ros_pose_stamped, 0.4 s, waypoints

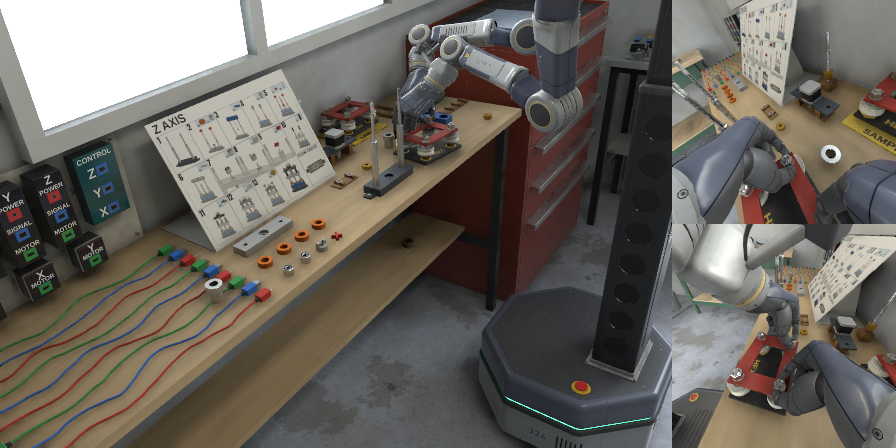R 464 50 79, -52 11 -85, 21 98 0, 7, tips 15 30 125, 15 62 125, 7 44 74, -10 40 66, -21 39 59. L 477 152 79, 29 -10 -95, -31 -95 0, 6, tips 15 -31 124, 16 -61 126, 7 -43 74, -10 -40 66, -21 -39 59. Base. Camera -336 1414 698, 56 -65 -51, -79 -61 -8
right_pose: {position: {x: 0.4640, y: 0.0502, z: 0.0792}, orientation: {x: -0.103, y: -0.956, z: -0.031, w: 0.275}}
right_gripper: {position: 0.0075}
right_thumb: {thumb_x: 0.0146, thumb_y: 0.0303, thumb_z: 0.1249}
right_index: {index_x: 0.0153, index_y: 0.0618, index_z: 0.1253}
right_middle: {middle_x: 0.0066, middle_y: 0.0438, middle_z: 0.0743}
right_ring: {ring_x: -0.0098, ring_y: 0.0398, ring_z: 0.0661}
right_little: {little_x: -0.0210, little_y: 0.0388, little_z: 0.0593}
left_pose: {position: {x: 0.4771, y: 0.1520, z: 0.0790}, orientation: {x: 0.976, y: -0.155, z: 0.154, w: 0.025}}
left_gripper: {position: 0.0060}
left_thumb: {thumb_x: 0.0150, thumb_y: -0.0311, thumb_z: 0.1243}
left_index: {index_x: 0.0155, index_y: -0.0611, index_z: 0.1256}
left_middle: {middle_x: 0.0066, middle_y: -0.0432, middle_z: 0.0738}
left_ring: {ring_x: -0.0095, ring_y: -0.0403, ring_z: 0.0660}
left_little: {little_x: -0.0214, little_y: -0.0387, little_z: 0.0592}
base: {forward: 0.0000, left: 0.0000, turn_left: 0.000}

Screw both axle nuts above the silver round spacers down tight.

right_pose: {position: {x: 0.4633, y: 0.0510, z: 0.0792}, orientation: {x: -0.184, y: -0.944, z: -0.053, w: 0.270}}
right_gripper: {position: 0.0046}
right_thumb: {thumb_x: 0.0151, thumb_y: 0.0320, thumb_z: 0.1236}
right_index: {index_x: 0.0154, index_y: 0.0565, index_z: 0.1253}
right_middle: {middle_x: 0.0057, middle_y: 0.0433, middle_z: 0.0736}
right_ring: {ring_x: -0.0099, ring_y: 0.0404, ring_z: 0.0652}
right_little: {little_x: -0.0207, little_y: 0.0386, little_z: 0.0594}
left_pose: {position: {x: 0.4775, y: 0.1522, z: 0.0788}, orientation: {x: 0.959, y: -0.237, z: 0.152, w: 0.038}}
left_gripper: {position: 0.0000}
left_thumb: {thumb_x: 0.0160, thumb_y: -0.0388, thumb_z: 0.1221}
left_index: {index_x: 0.0170, index_y: -0.0515, index_z: 0.1224}
left_middle: {middle_x: 0.0066, middle_y: -0.0432, middle_z: 0.0719}
left_ring: {ring_x: -0.0095, ring_y: -0.0403, ring_z: 0.0640}
left_little: {little_x: -0.0209, little_y: -0.0391, little_z: 0.0572}
